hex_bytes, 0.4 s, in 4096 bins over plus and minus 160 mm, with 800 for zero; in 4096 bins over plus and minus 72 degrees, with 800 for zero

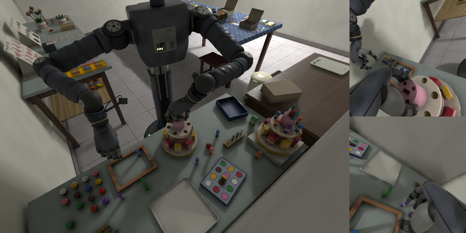R -246 546 330, 0 100 0, 43 0 -90, 24, tips 14 20 124, 15 74 125, 7 44 74, -10 41 66, -22 39 59. L -11 547 501, 0 100 0, 100 0 7, 49, tips 15 -15 124, 24 -78 126, 6 -79 125, -10 -42 56, -22 -41 51. Base. Camera 740, -4 73 69, 100 5 0

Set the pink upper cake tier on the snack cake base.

800800800800800800BEB800800800800800800800800800800800800800800800802801830800800800A4E800800800800800800800800800800800800800800800800800800
